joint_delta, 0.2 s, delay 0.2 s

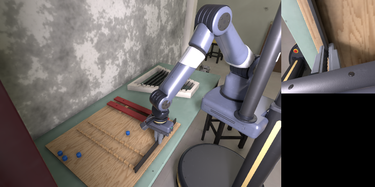R joints -81 57 81 0 42 153, 136 489 35, 0 1 -100, 95 31 0, 7. Torso joints 529. Base. Camera -247 852 615, 70 -49 -53, -59 -81 -3

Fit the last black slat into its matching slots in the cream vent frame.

R500490500500509500493 B500500500
